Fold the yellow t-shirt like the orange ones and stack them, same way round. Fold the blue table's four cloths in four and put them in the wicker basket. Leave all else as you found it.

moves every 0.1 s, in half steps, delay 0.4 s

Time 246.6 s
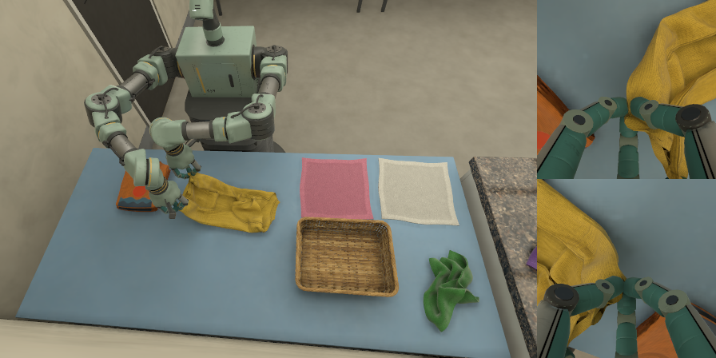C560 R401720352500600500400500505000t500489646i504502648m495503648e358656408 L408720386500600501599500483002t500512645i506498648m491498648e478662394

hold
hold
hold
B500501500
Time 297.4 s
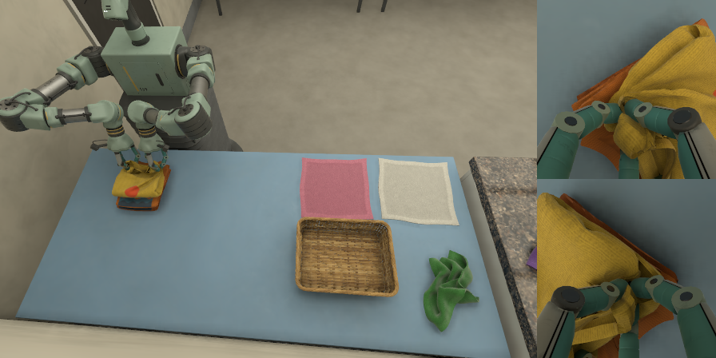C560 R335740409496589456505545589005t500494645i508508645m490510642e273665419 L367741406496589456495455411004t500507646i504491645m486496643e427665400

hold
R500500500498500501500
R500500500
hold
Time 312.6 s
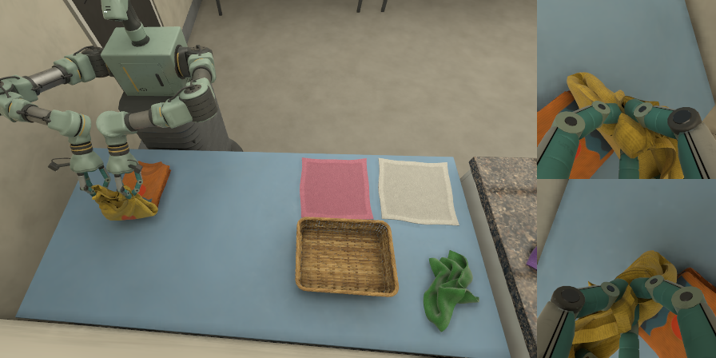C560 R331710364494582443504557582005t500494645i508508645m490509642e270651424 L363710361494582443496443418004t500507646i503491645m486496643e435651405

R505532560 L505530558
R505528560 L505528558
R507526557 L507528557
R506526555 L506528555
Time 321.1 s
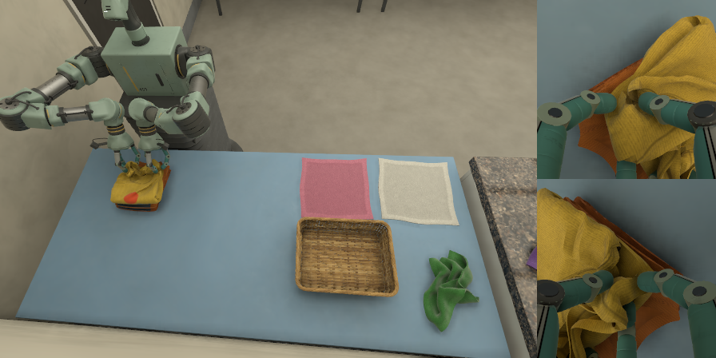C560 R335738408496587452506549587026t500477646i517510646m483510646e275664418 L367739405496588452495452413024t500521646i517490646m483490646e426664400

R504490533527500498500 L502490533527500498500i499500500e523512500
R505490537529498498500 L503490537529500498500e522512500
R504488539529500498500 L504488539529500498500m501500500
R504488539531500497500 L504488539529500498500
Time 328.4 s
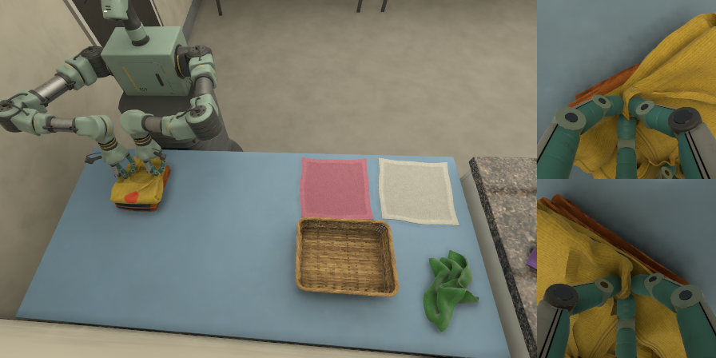C560 R334741402498597478506522597008t500488647i510506647m490506647e267668421 L367739402497597475494474403005t500510648i510494648m491495648e435668401

Rt500503499i496497498m504497498 Lt500465473i458524458m540523458
Rt500516491i480488486m519488486 Lm539523459
Rt500528482i468481471m531481471 Li459524459
Rt500535474i460476458m539476458 Lt500466474
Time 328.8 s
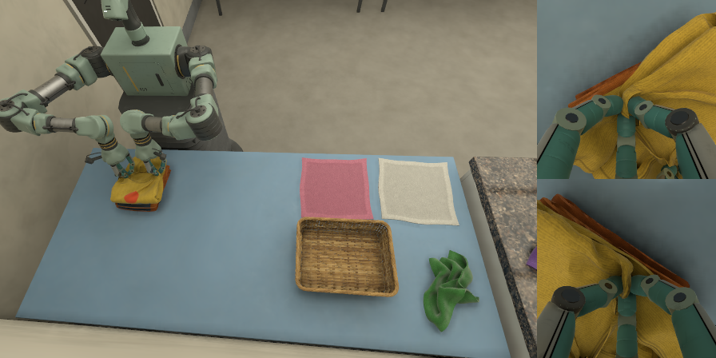C560 R334741402498597478506522597003t500490648i509505648m492505648e267668421 L367739402497597475494474403004t500509649i510494649m492495649e435668401

hold
Rm538476459
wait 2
R501492502 L501492502
R501482502497500499500 L500484500497500499500
R500470500494500500500 L500474500496500500500
R500460500489500500500 L499466498492500501500
R500452500487500500500 L497460499490500502500
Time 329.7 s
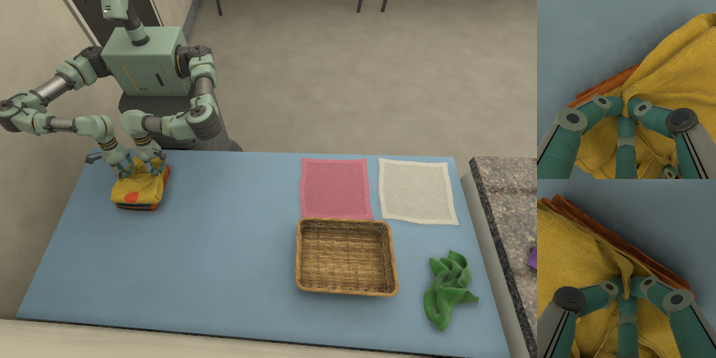C560 R334741402498597478505522597000t500492647i506505648m495505648e267668421 L367739402497597475494474403002t500508648i509494648m492495648e435668401

R501450502487500500500 L497456499489500500500
R501450504485500501500 L497456499489500500500
R500454506485500501500 L498458501489500500500
R500458506485500501500 L500462500490498502500
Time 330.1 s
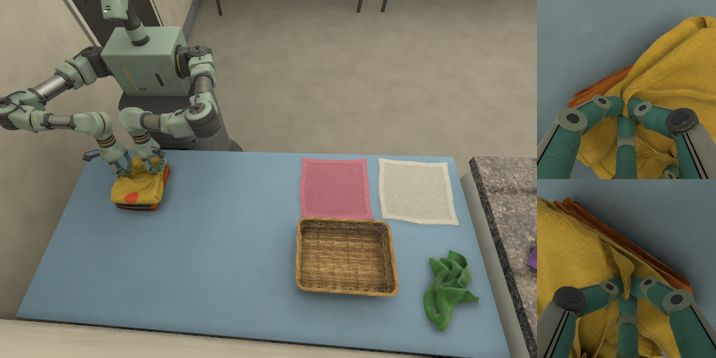C560 R334737401498597474505526597000t500492647i506505648m495505648e267666422 L367735401497596472494472404002t500508648i509494648m492495648e435665401

R501466508490500502500 L501468502490500502500
R502474506492500501500 L501478502
L501486502496500500500
hold
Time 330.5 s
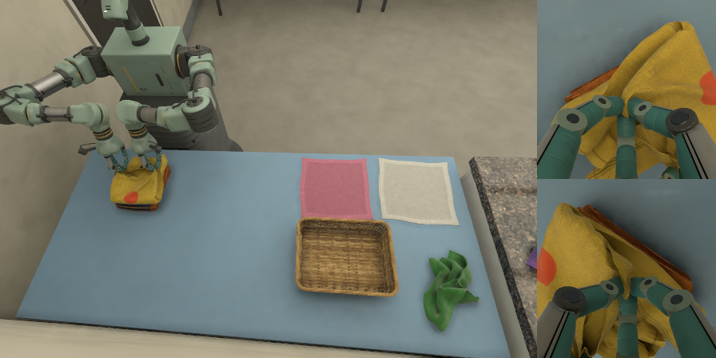C560 R334729401498594467505533594000t500492647i506505648m495505648e267661423 L366729401497594467494466406002t500508648i509494648m492495648e434660402

R501496502
hold
hold
hold
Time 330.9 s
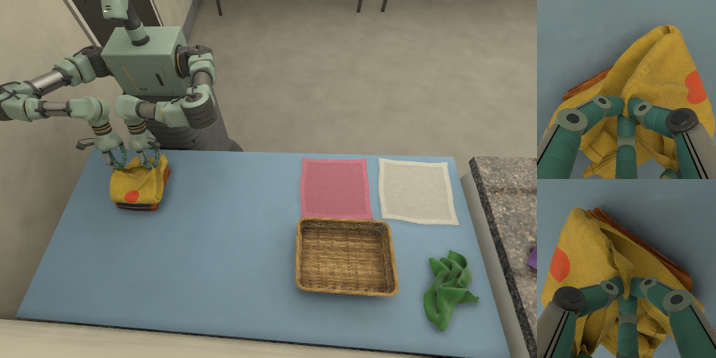C560 R334726402497593463505537593000t500492647i506505648m495505648e267657424 L366726400497593463495463407002t500508648i509494648m492495648e434657403

L501496502
R501490504 L501490502
R501482504 L501482502
R500472506 L501474504
R502468510 L503468507
R501466515 L502468512
R502470516 L503470514
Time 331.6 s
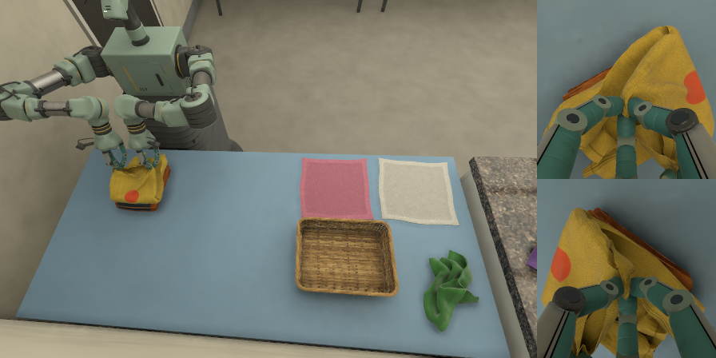C560 R334725402497593463505537593000t500492647i506505648m495505648e267657424 L366725400497593463495463407002t500508648i509494648m492495648e434657403

R503476518501500502500 L504478516
R503486520503500501500 L504484518503500501500
R505492524504500500500 L504492522504500500500
R504498528506502500500 L503498525506500500500
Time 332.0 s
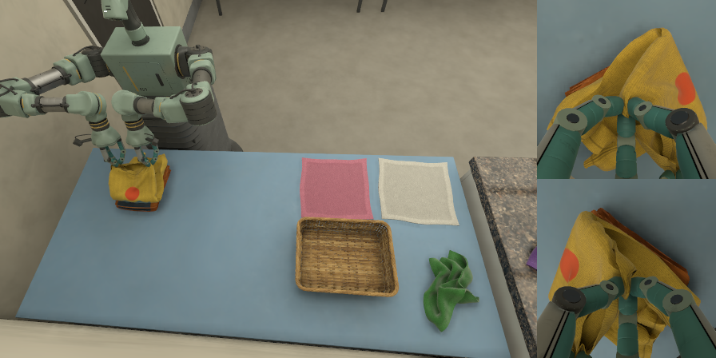C560 R334721403497593463505537593000t500492647i506505648m495505648e267654425 L366721401497593463495463407002t500508648i509494648m492495648e434654404

R503502531508502499500 L502504529506500500500
R503506531508500499500 L502506529508500499500
R502508529506500500500 L502508529
R504508526506500500500 L501506525506500500500
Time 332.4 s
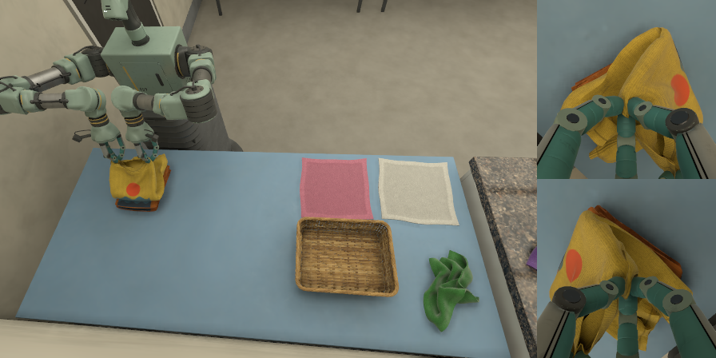C560 R334719406497593464505536593000t500492647i506505648m495505648e268652426 L367719403497593464495464407002t500508648i509494648m492495648e435652405

hold
L502502510
hold
hold
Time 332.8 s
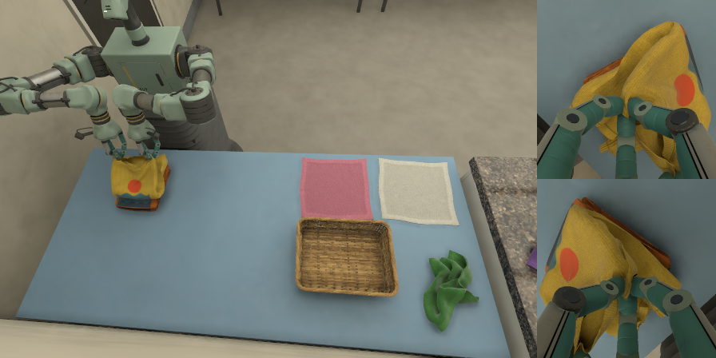C560 R335720411497595468505532595000t500492647i506505648m495505648e268653425 L367720408497595468495468406002t500508648i509494648m492495648e434653404

hold
hold
hold
hold
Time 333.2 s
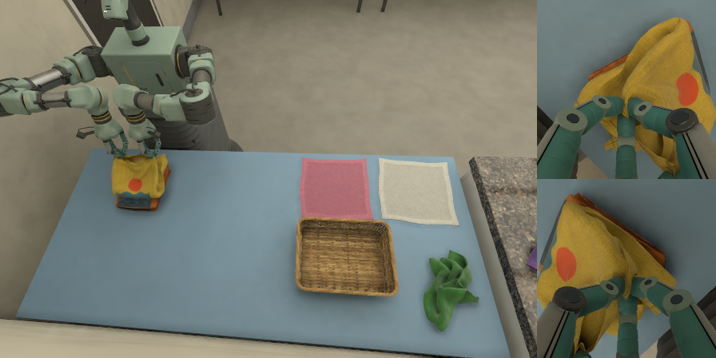C560 R335721412497595469505531595000t500492647i506505648m495505648e268654425 L367721410497595469495469405002t500508648i509494648m492495648e434654404

R501502508502500499500 L500502506502500499500
R500508513504500499500 L502506512504500500500
R501514521506500500500 L503514518506500500500
R500518523508500499500 L504518522508500499500
R501522525511500500500 L503522525510500498500
R502526527513500500500 L503526525512500498500
R501530525513500500500e500522494 L503530525513500500500
R503532525510500498500 L502532523511500500500
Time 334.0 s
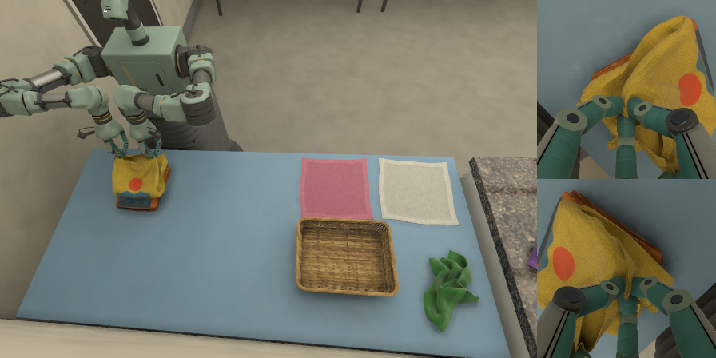C560 R335722413497596471506529596000t500492647i506505648m495505648e268655424 L367722411497596471495471404002t500508648i509494648m492495648e434655403

R502534523508500499500 L504534522511500500500
R501536521508500499500 L503532520
R500536517 L503532518506500500500
R501534515506500500500 L501530515506500500500
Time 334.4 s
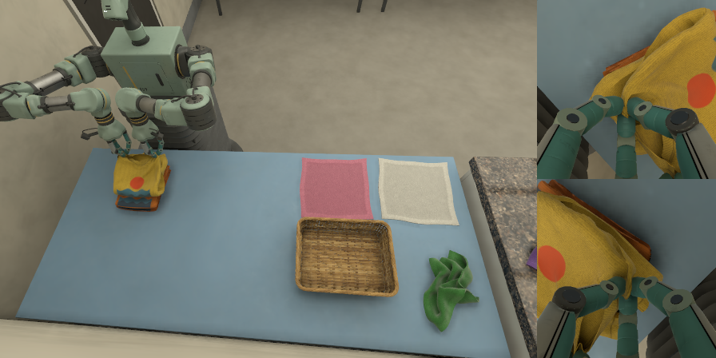C560 R335726417498597477506523597000t500492647i506505648m495505648e268658423 L368726414498597477494477403002t500508648i509494648m492495648e433659402

R500530513 L500526513
R502524510504500499500 L502522510
L500514506502500499500
R500506504502500499500
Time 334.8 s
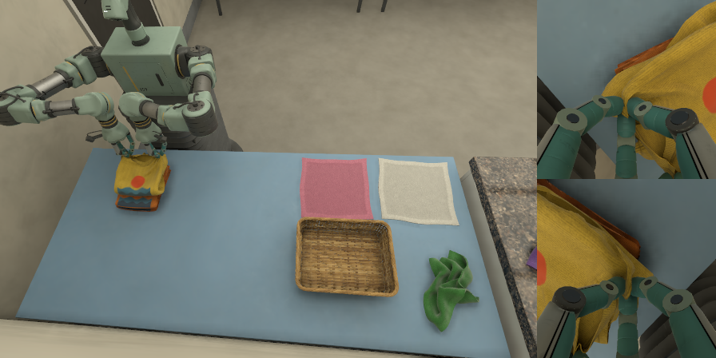C560 R335732420498598482506519598000t500492647i506505648m495505648e269662422 L368732418498598481494481402002t500508648i509494648m492495648e433664401

hold
hold
hold
Rt500533476i462476460m538476460 Lt500466475i460524460m538522461
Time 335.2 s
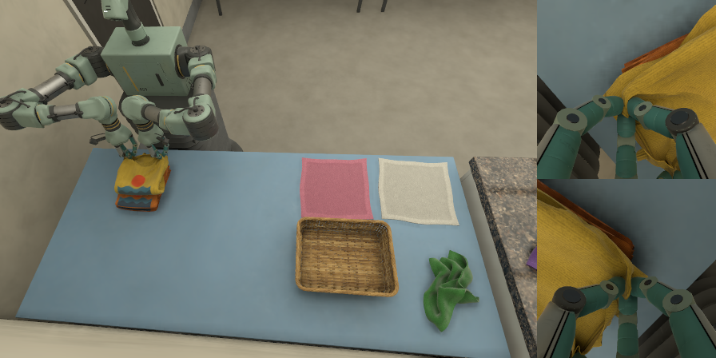C560 R336737422499599484506516598000t500492647i506505648m495505648e269666421 L368736419498599484494484401002t500508648i509494648m492495648e432668400

Rt500522484i472482473m527482473 Lt500477484i470518474m528517474
Rt500499495i496496492m503497492 Lt500501495i494504492m504503492
Rt500482499i516507498m484508498 Lt500518499i513493498m486492498
Rt500480501i519510500m480510500 Lt500521499i516491499m482490499
Rt500480502i521511501m479511502 Lt500521501i518489501m480488501
Rt500493501i510506501m489505502 Lt500508500i509494501m490494501
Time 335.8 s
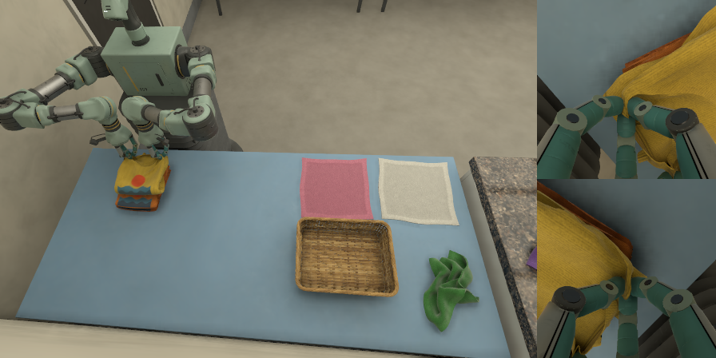C560 R335737422499599484506516599000t500491647i506505648m495505647e268666421 L368736419499599484494484401003t500508647i509494648m492495648e432668400

Rt500499500i503501500m497501500 Lt500501501i503498501m498498501
Ri498499500m502499500 Lt500495499i493504498m506503499
Rt500509497i488493496m512493496 Lt500485495i480511492m519511492
Rt500516494i480489491m520489491 Lt500477489i470517482m529517483
